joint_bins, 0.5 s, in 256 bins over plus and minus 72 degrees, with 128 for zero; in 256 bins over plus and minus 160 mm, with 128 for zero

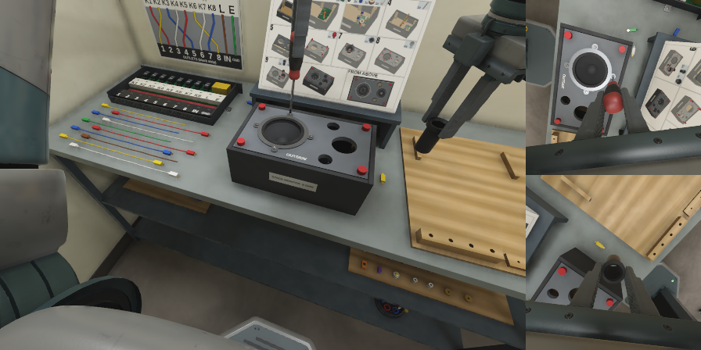R joints 126 31 -116 98 -60 81 117, 594 -170 1036, 0 0 -100, -86 -51 0, 41. L joints 134 17 -130 75 136 -82 153, 665 142 1109, 0 0 -100, 92 40 0, 28. Torso joints 601. Base. Camera 128 26 1322, 60 22 -77, 34 -94 0

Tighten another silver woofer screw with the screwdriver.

128 128 128 128 128 128 128 61 117 134 150 128 111 116 37 37 127 128 128 128
